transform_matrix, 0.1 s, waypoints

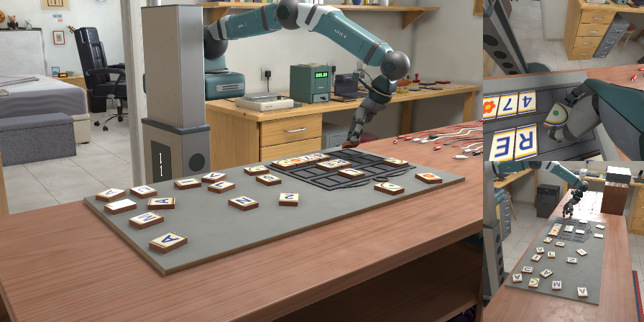R 149 -555 68, -55 -3 -84, 57 72 -40, 33, tips 17 14 124, 15 79 125, 7 45 63. Base. Camera -915 -1414 384, 59 76 -27, 79 -62 -1
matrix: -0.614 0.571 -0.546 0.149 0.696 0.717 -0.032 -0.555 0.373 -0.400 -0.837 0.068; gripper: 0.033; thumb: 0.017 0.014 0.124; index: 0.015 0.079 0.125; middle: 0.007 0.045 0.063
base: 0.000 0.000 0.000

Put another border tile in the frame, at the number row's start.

matrix: -0.827 0.343 -0.445 0.175 0.404 0.914 -0.046 -0.538 0.391 -0.217 -0.895 0.068; gripper: 0.018; thumb: 0.018 0.035 0.120; index: 0.017 0.058 0.121
base: 0.001 0.000 0.000
